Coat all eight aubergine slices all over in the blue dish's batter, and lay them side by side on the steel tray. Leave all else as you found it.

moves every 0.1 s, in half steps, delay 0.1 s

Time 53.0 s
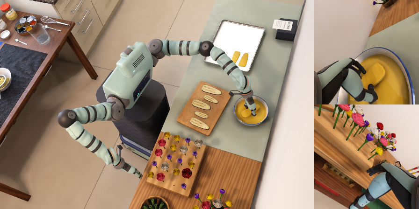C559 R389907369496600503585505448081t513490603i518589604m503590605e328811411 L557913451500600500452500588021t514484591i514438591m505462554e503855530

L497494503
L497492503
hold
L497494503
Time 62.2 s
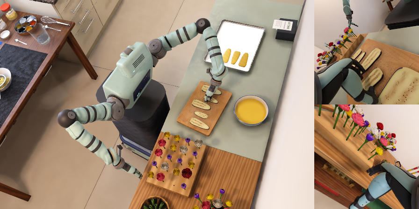C559 R389907369496600503585505448081t513490603i518589604m503590605e328812411 L503915480500600500557500582028t513489591i513432591m505464563e501846564

L499516502
hold
Lt499500500
Lt500496499i500503500
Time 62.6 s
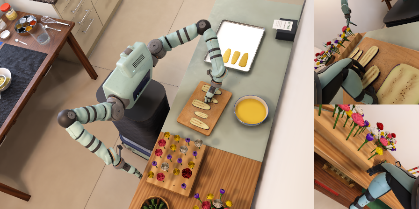C559 R389907369496600503585505448081t513490603i518589604m503590605e328812411 L503917480500600500557500582028t513489591i513432591m505464563e501847563

Lt501494499i500505500
Lt501495500
Li501505500
Li501505500
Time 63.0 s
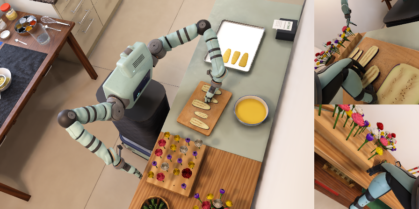C559 R389907369496600503585505448081t513490603i518589604m503590605e328812411 L503917480500600500557500582021t513484590i514437591m505464563e501847563

Li501505500
Lt500504500i500504500
Lt500501500i499500500
Lt500498499i500501499m500500498
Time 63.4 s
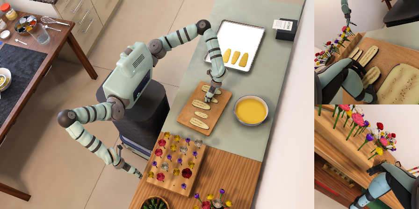C559 R389907369496600503585505448081t513490603i518589604m503590605e328812411 L503917480500600500557500582020t513485591i514442591m505464563e501847563

Lt500496499i500502499m500500497
L499496502t501496499i501504499
L499488502t501497500m500500497
L500478500500498500500m500500497
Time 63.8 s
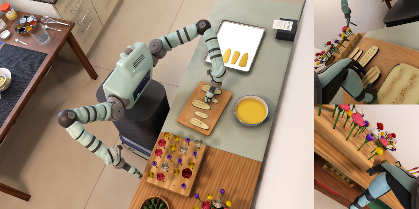C559 R389907369496600503585505448081t513490603i518589604m503590605e328812411 L503916480500600500557500582017t514482590i515442591m505463559e501847563

L514468493500490500500t500497499i500504499
L530458486500482500500t500496499m500500497
L544450480498476499500i500505499
L550448475498470499500
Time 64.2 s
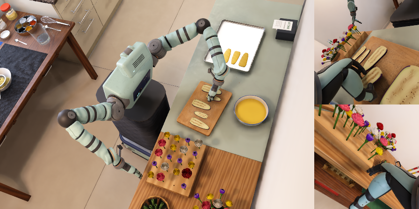C559 R389907369496600503585505448081t513490603i518589604m503590605e328812411 L509908477500600500547500588016t514481591i514442591m505463556e500844563

L555456473500466500500m500499498
L559466471500466500500
L559478471501466498500
L559488471500464497500
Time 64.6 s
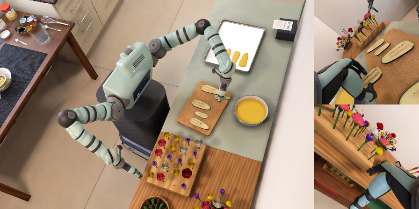C559 R389907369496600503585505448081t513490603i518589604m503590605e328812411 L522901470499600501523499597017t514481591i514442592m505462554e501841557

L560494470498464499500
L560498470498464499500
L560498470500464497500
L560498470500464497500
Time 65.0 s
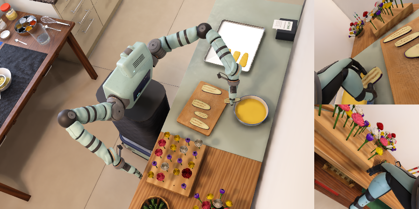C559 R389907369496600503585505448081t513490603i518589604m503590605e328812411 L536901463499600500495500600017t514481591i514442592m505462554e502842549

L562498471498462499500
L562498471498462499500
L560502470500464497500
L559506471500466497500
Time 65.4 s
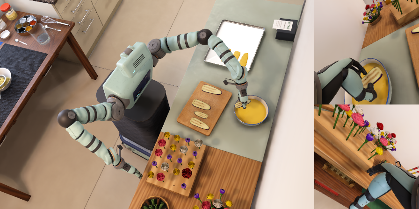C559 R389907369496600503585505448081t513490603i518589604m503590605e328812411 L549901456499600500468500595017t514481591i514442592m505462554e502843537

L549506476500470497500
L536506483501478498500
L518502491500488497500
L503500500498496499500t499497498
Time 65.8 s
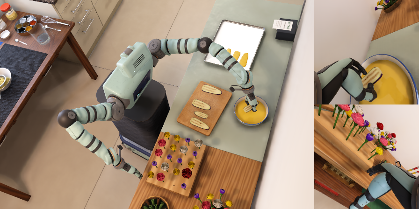C559 R389907369496600503585505448081t513490603i518589604m503590605e327812411 L558902452500600500453500588017t514481591i514442592m505462554e501846528

hold
hold
hold
hold
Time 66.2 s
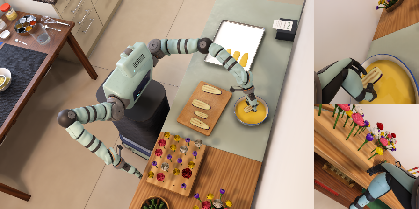C559 R389907369496600503585505448081t513490603i518589604m503590605e327812411 L558902452500600500452500588016t514481591i514442592m505462554e501847528

hold
Le506524502
Le509538508
Le508540506
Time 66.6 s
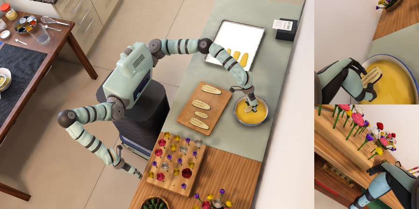C559 R389907369496600503585505448081t513490603i518589604m503590605e327812411 L558902451500600500452500588016t514481591i514442592m505462554e502850529

Le506540505
Le504540501
Le503538500
hold
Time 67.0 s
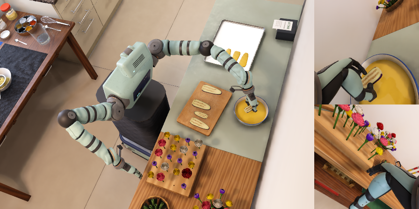C559 R389907369496600503585505448081t513490603i518589604m503590605e327811411 L558902452500600500452500588016t514481591i514442592m505462554e503858531

hold
hold
Lt499498499i501505498
hold
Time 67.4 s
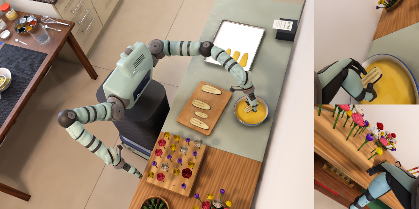C559 R389907369496600503585505448081t513490603i518589604m503590605e327812411 L558902452500600500452500588016t514481591i514442592m505462554e503858531

L499506502
L496532502
L496552502501500498500
L496560502
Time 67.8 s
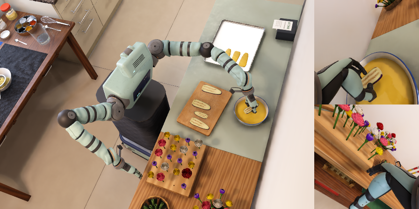C559 R389907369496600503585505448081t513490603i518589604m503590605e327812411 L558909452500600500452500588016t513481591i514442592m505462554e504862531

L494556500
L496538502
L497520503t501496498i501506498
hold
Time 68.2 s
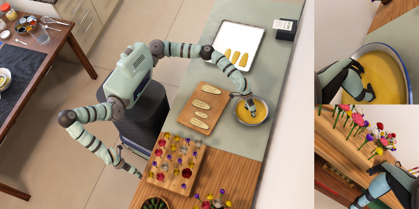C559 R389907369496600503585505448081t513490603i518589604m503590605e327812411 L557919451500600501452500588016t513481591i514442592m505462554e503867531

hold
L499494502
L499492502
L497492503
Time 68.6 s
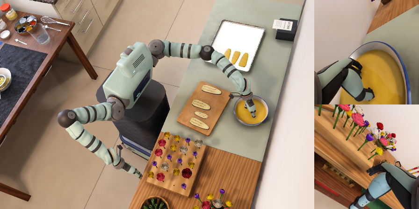C559 R389907369496600503585505448081t513490603i518589604m503590605e327812411 L557919451500600501452500588016t514481591i514442592m505462554e503867531

hold
L497494503
L499492502
hold
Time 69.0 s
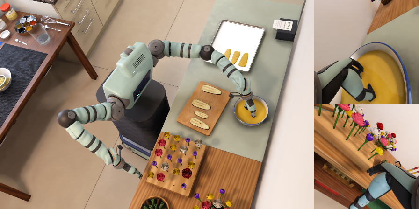C559 R389907369496600503585505448081t513490603i518589604m503590605e327812411 L557918451500600501452500588016t514481591i514442592m505462554e503866531

L497494503
L497494503
L497492503
hold
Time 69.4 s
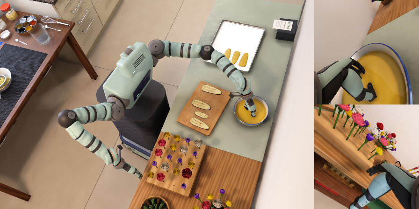C559 R389907369496600503585505448081t513490603i518589604m503590605e327812411 L557917451500600501452500588016t514481591i514442592m505462554e504866531

L500494503
L500494503
L497492503
hold
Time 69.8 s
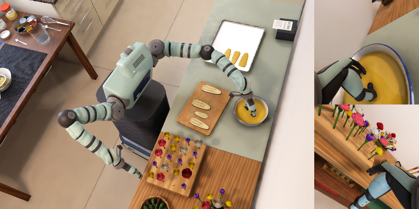C559 R389907369496600503585505448081t513490603i518589604m503590605e327812411 L557916451500600501452500588016t514481591i514442592m505462554e504866531

L497494503
L497494503
L499492502
L499492502
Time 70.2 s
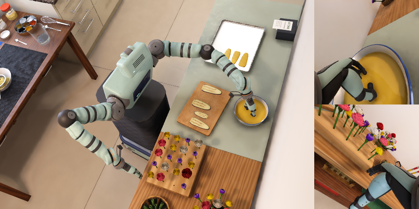C559 R389907369496600503585505448081t513490603i518589604m503590605e327812411 L557916451500600501452500588016t514481591i514442592m505462554e504865531

hold
L497494503
L497492503
hold
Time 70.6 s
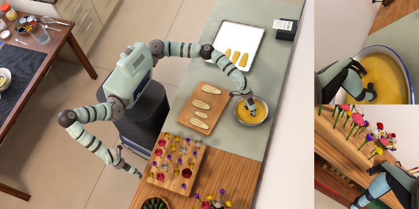C559 R389907369496600503585505448081t513490603i518589604m503590605e327812411 L557915451500600501452500588016t514481591i514442592m505462554e504865531

L497494503
L497492503
hold
L499494502
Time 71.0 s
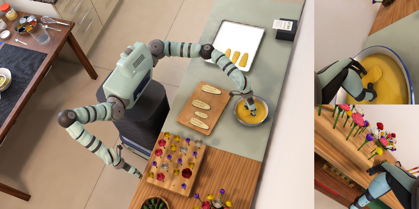C559 R389907369496600503585505448081t513490603i518589604m503590605e327812411 L557914451500600501452500588016t514481591i514442592m505462554e504865531

L499494502
L497492503
L497492503
hold
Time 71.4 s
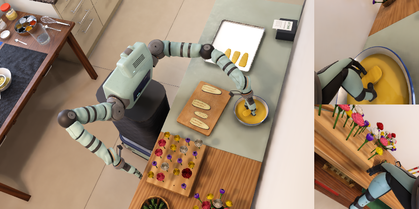C559 R389907369496600503585505448081t513490603i518589604m503590605e327812411 L557913451500600501452500588016t514481591i514442592m505462554e504864531

L499494502
L499492502
hold
L497494503
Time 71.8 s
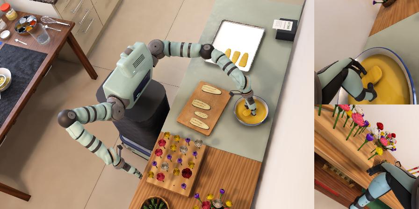C559 R389907369496600503585505448081t513490603i518589604m503590605e327812411 L557913451500600501452500588016t514481591i514442592m505462554e504864531

L497494503
L499494504
L497492503
hold
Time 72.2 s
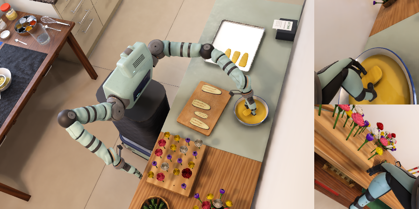C559 R389907369496600503585505448081t513490603i518589604m503590605e327812411 L557912451500600501452500588016t514481591i514442592m505462554e504863531

L497494503
hold
hold
L497474503
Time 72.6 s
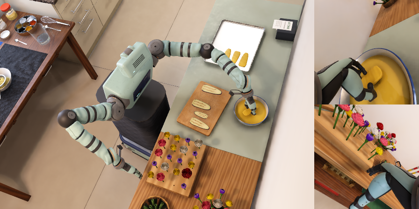C559 R389907369496600503585505448081t513490603i518589604m503590605e327812411 L557911451500600501452500588016t514481591i514442592m505462554e504863531

L498452509
L494450537497494500500
L489462572497488500500
L487478599499486502500
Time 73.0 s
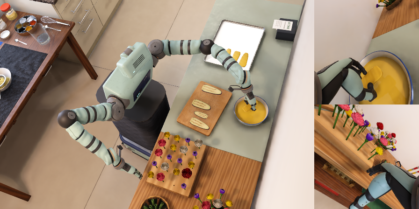C559 R389907369496600503585505448081t513490603i518589604m503590605e327812411 L556903459501600499448501586016t514481591i514442592m505462554e505858542

L486492612502484501500e493474604
L484498615502484501500
L484496615500482503500
L485496613500482503500
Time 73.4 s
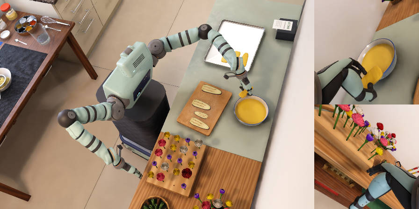C559 R389907369496600503585505448081t513490603i518589604m503590605e328812411 L553902483500600499438501579016t514481591i514442592m505462554e501852565

L484498615502484501500
L484498615500484500500
L484498615500482500500
L485498613502482501500
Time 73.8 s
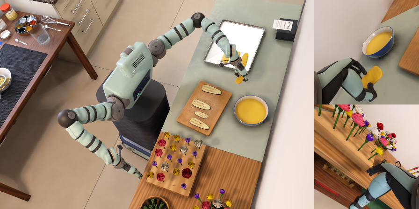C559 R389907369496600503585505448081t513490603i518589604m503590605e328812411 L550902508501600499428501570016t514481591i514442592m505462554e492849585

L485498613502482501500
L479498611500482503500
L470498609500484503500
L460500605502484501500
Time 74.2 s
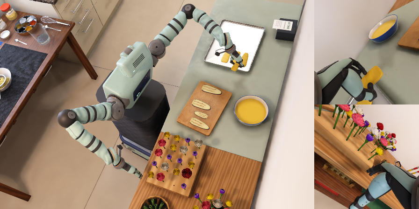C559 R389907369496600503585505448081t513490603i518589604m503590605e328812411 L546902532500600499420501560016t514481591i514442592m505462554e478844600

L448502601500482500500
L436504593500482500500e414474545
L429508587502482501500
L430516579502484501500
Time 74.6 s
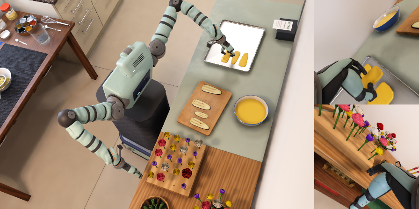C559 R389907369496600503585505448081t513490603i518589604m503590605e328811411 L533904553501600500412501548016t514481591i514442592m505462554e458838610

L436528569502486501500
L457548545500490503500
L479562519
L495552506
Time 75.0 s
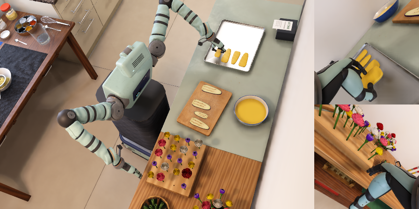C559 R389907369496600503585505448081t513490603i518589604m503590605e328811411 L523914563500600500409500542016t514481591i514442592m505462554e450835612

L499532502
L497512500
hold
hold
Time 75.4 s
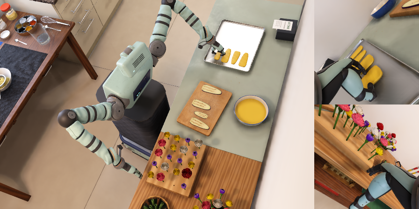C559 R389907369496600503585505448081t513490603i518589604m503590605e328811411 L523918563500600500409500542016t514481591i514442592m505462554e452835612

L499498502
Lt500497499i501504499
Lt500499500i500501500
Lt500501500i500499500
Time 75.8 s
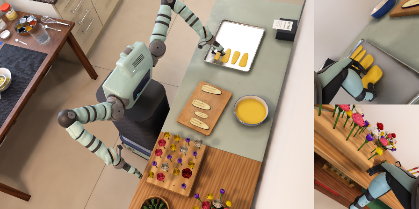C559 R389907369496600503585505448081t513490603i518589604m503590605e328811411 L523918563500600500409500542016t514481591i515442592m505462554e452835612

Lt500502500i500498500
Lt500503500i500497500
Lt499503500i499497500
Lt499504500i499495500m500501502
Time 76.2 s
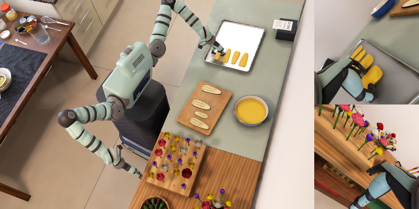C559 R389907369496600503585505448081t513490603i518589604m503590605e328811411 L523918563500600500409500542020t514484591i514439592m505462554e452835612

Lt499502500m500501505
Lm500501506
Lm500500505
L499492502t500501500i500499500m500500504e497506503
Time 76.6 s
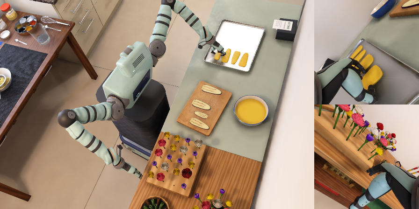C559 R389907369496600503585505448081t513490603i518589604m503590605e328811411 L523918563500600500409500542024t513486591i514436592m505464560e452835612

L499470502
L497446497501502498500
L493436484501510498500
L489442467500522500500t499502500i499497500
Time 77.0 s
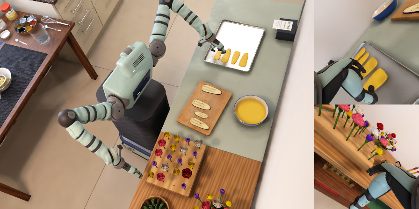C559 R389907369496600503585505448081t513490603i518589604m503590605e328811411 L523909562500600501411500545025t513487591i514435592m505464562e448834612

L488464456499530502500t499507503i499493503
L485488450499536502500i499493503
L484498447498538499500
L483498446498538499500
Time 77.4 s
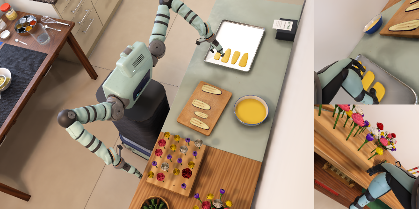C559 R389907369496600503585505448081t513490603i518589604m503590605e328812411 L520905551500600500425500566035t512493594i512428595m505464562e451836612

L483496446500538500500
L483498446500538500500
L483498446499538502500
L483496446499536502500
